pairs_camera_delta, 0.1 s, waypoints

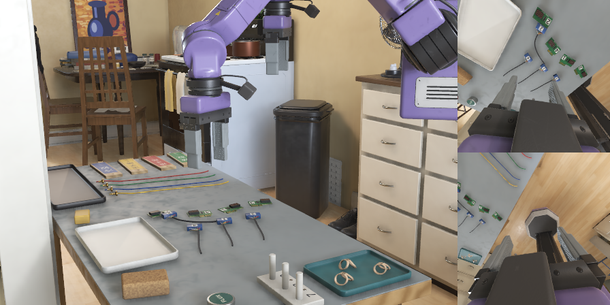R 118 -205 1407, 2 97 23, 31 -23 92, 94. L -40 10 1114, 3 97 23, 61 -20 77, 67. Camera 411, -2 -97 -23

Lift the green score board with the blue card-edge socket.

R: position x=+0 y=+0 z=+0 | L: position x=-47 y=+21 z=+42 rotation rx=+0.6 ry=+8.6 rz=+2.6 grip=-5
